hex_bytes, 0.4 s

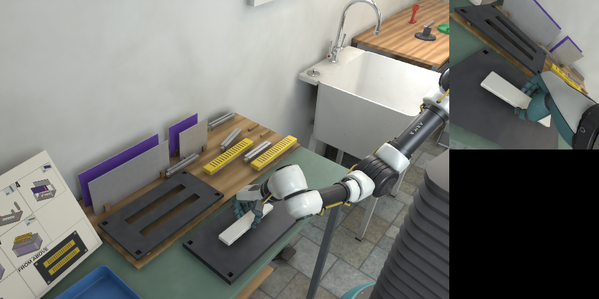R 95 833 787, 0 100 -2, -76 1 65, 35, tips 16 21 124, 21 71 125, 4 71 125, -13 71 121, -28 67 109. Base. Camera 1742, 2 60 80, 100 -4 0

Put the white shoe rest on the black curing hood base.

7F97F789E800800800C8D800800800800800800800800800800800800800800800800800800
